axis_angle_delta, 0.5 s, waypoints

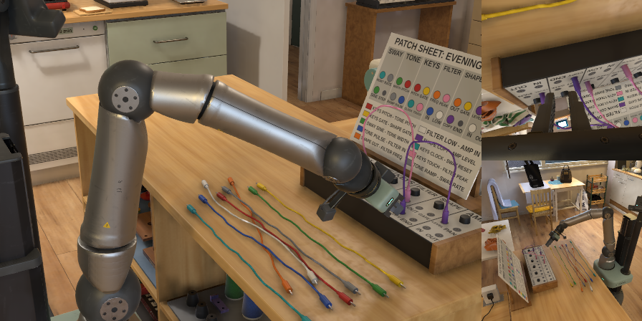R 565 -147 115, 75 18 -64, -7 98 20, 18. Base. Camera -234 -982 677, 45 80 -39, 87 -49 0

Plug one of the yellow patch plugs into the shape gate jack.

position: -1.0 -4.5 0.1; rotation: 0.53 0.68 -0.51 37.2; gripper: 2.1
base: 0.0 0.0 0.1
